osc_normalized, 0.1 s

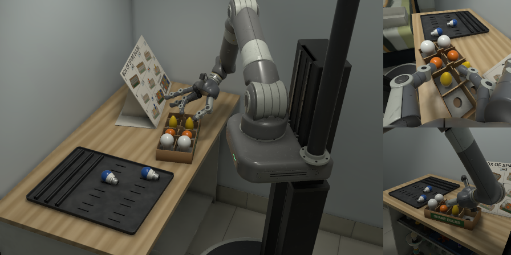R 242 -428 128, 63 59 -51, 68 -73 -1, 51, tips 0 -38 176, 30 125 157, 0 36 178, -30 125 157. Base. Camera 455 1196 1160, -11 -82 -56, -99 12 3

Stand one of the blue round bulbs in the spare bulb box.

[0.102, 0.069, 0.061, -0.002, 0.112, -0.093, 0.33, 0.000, 0.000, 0.000, 0.000, 0.000, 0.000, 0.000, 0.000, 0.000, 0.000, 0.000, 0.000, 0.000, 0.000, 0.000]
